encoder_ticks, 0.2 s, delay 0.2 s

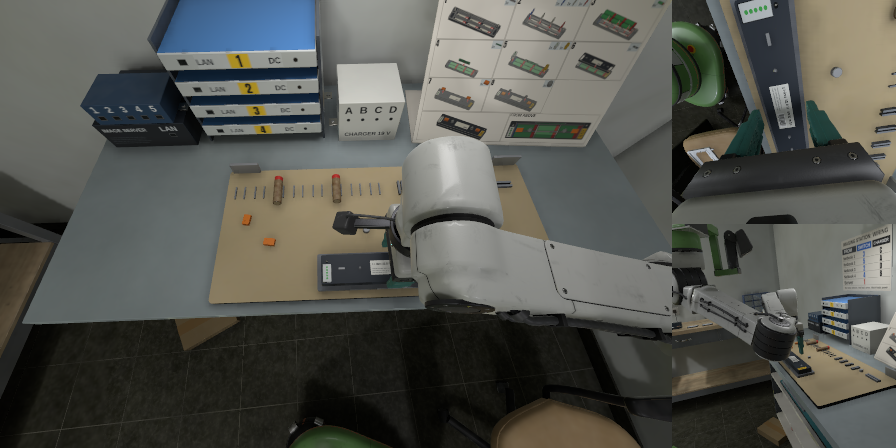R joints 38 66 -98 142 69 -104 172, 644 158 62, 0 0 -100, 94 35 0, 61. Torso joints 435. Base. Head 18 65. Camera 500 214 473, 40 13 -91, 31 -95 0
2481,2796,935,3662,2828,860,4008,61,435,0,0,2048,2255,2787

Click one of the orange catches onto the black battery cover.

2447,2832,954,3660,2865,878,3991,32,434,0,0,2048,2254,2787
